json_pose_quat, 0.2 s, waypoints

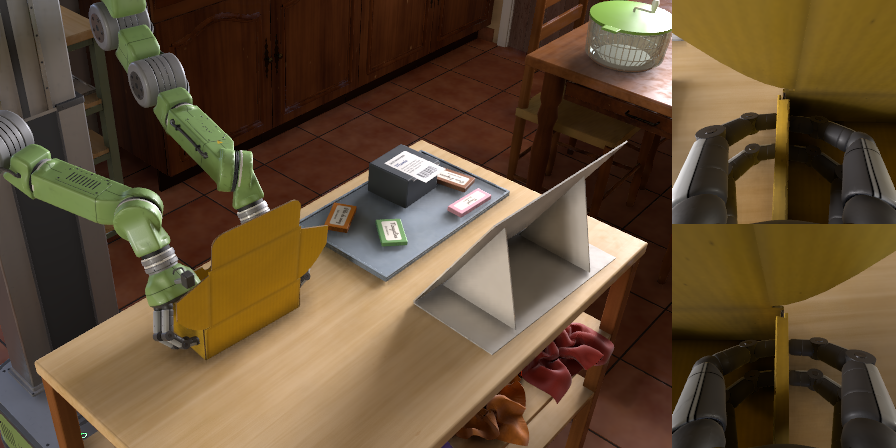R 599 -84 20, 60 -3 -80, -5 -100 0, 5, tips 18 -10 129, 18 10 128, -18 10 127, -18 -11 128. L 615 125 28, 62 -3 -79, -6 -100 -1, 4, tips 18 9 127, 18 -11 132, -18 -11 132, -18 9 129. Base. Camera 1498 -717 1068, -55 60 -59, 73 69 3
{"right": {"position": [0.599, -0.084, 0.020], "rotation": [0.008, 0.949, -0.021, 0.314], "gripper": 0.005, "thumb": [0.018, -0.010, 0.129], "index": [0.018, 0.010, 0.128], "middle": [-0.018, 0.010, 0.127], "ring": [-0.018, -0.011, 0.128]}, "left": {"position": [0.615, 0.125, 0.028], "rotation": [0.005, 0.945, -0.029, 0.327], "gripper": 0.004, "thumb": [0.018, 0.009, 0.127], "index": [0.018, -0.011, 0.132], "middle": [-0.018, -0.011, 0.132], "ring": [-0.018, 0.009, 0.129]}, "base": [0.000, 0.000, 0.000]}

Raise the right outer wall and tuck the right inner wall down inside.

{"right": {"position": [0.598, -0.085, 0.011], "rotation": [0.008, 0.942, -0.021, 0.334], "gripper": 0.000, "thumb": [0.018, -0.002, 0.123], "index": [0.018, -0.005, 0.118], "middle": [-0.018, -0.004, 0.118], "ring": [-0.018, 0.001, 0.120]}, "left": {"position": [0.616, 0.125, 0.027], "rotation": [0.008, 0.945, -0.027, 0.325], "gripper": 0.000, "thumb": [0.018, -0.004, 0.115], "index": [0.019, 0.005, 0.124], "middle": [-0.017, 0.009, 0.120], "ring": [-0.017, -0.012, 0.110]}}
